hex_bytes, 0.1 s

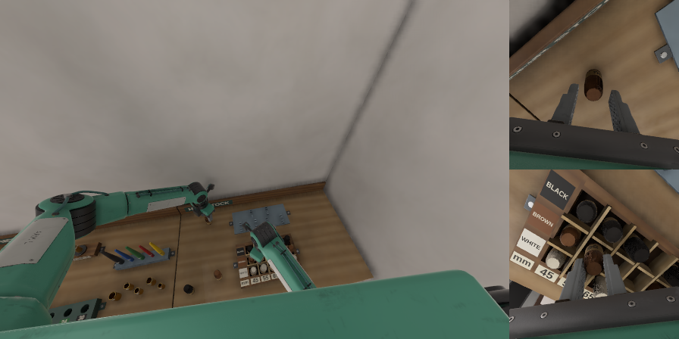R 31 799 239, 0 100 0, 55 0 83, 25. L -244 809 423, 0 100 0, 83 0 -55, 42. Base. Head -6 47. Camera 881, 0 73 68, 100 0 0

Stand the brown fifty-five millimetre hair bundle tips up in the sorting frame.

7FE800855800800800FFF80080283F8068108049F0800800800800800
